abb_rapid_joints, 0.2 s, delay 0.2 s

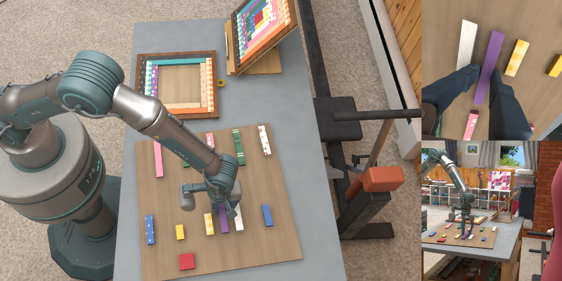R joints 6 46 94 -2 42 -113, 604 -70 22, -6 -2 -100, -95 -32 6, 25. Torso joints 220. Base. Camera 693 -458 1163, -12 47 -88, 98 18 -4
MoveAbsJ [6.3,46.4,94.5,-2.4,42.2,-113.0], vmax, fine, tool0;
g_MoveTo 25.3;
Set_torso [220.1];
Set_base [0.0,0.0,0.0];

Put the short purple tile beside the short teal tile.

g_MoveTo 14.3;
